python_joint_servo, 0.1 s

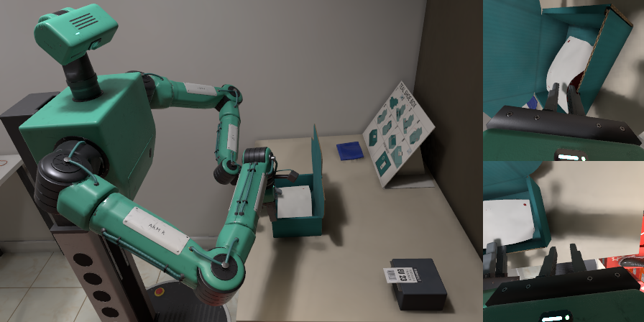R joints 60 18 -77 105 56 -99 78, 511 5 157, 13 0 -99, 3 -100 0, 25. L joints 58 43 -104 123 -3 -86 16, 517 179 95, 79 11 -61, -60 -8 -80, 18. Torso joints 717. Base. Camera 583 -860 940, -14 82 -55, 99 9 -12
right.servo_j([1.051, 0.316, -1.335, 1.837, 0.972, -1.722, 1.363])
right.gripper.move(0.025)
left.servo_j([1.012, 0.751, -1.823, 2.146, -0.060, -1.503, 0.271])
left.gripper.move(0.018)
torso.move(0.717)
base.move(0.000, 0.000, 0.000)

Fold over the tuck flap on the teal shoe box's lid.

right.servo_j([1.051, 0.316, -1.336, 1.837, 0.971, -1.721, 1.363])
left.servo_j([1.022, 0.752, -1.824, 2.147, -0.052, -1.501, 0.270])
